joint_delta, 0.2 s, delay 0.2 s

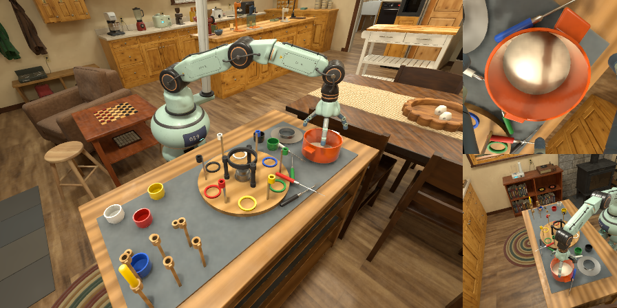R joints -27 58 41 -4 71 30, 615 318 127, 5 2 -100, 100 -4 5, 142, tips 0 -96 138, 82 47 139, -82 47 138. Torso joints 284. Base. Camera 973 -476 639, -62 49 -61, 65 75 -6

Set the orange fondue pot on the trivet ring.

R500512506500482501500t500500500i500500500m499500500 B500500500
